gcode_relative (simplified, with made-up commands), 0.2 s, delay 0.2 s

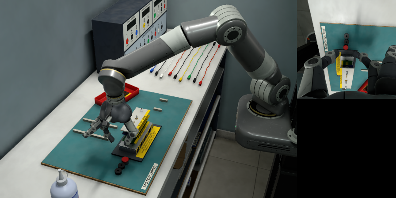R 584 304 166, -1 0 -100, 100 -10 0, 40, tips 0 -34 175, 30 122 160, 0 29 178, -30 124 158. Base. Camera 207 1214 992, 23 -80 -55, -96 -27 -1

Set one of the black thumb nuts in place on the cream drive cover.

G91 G1 X-0.5 Y3.5 Z-39.3 A0.0 B0.0 C0.0 S32.8
M100 (thumb) 0.0 -0.1 0.1
M100 (index) 0.0 2.1 -1.3
M100 (middle) 0.0 -0.2 0.1
M100 (ring) 0.0 2.5 -3.1
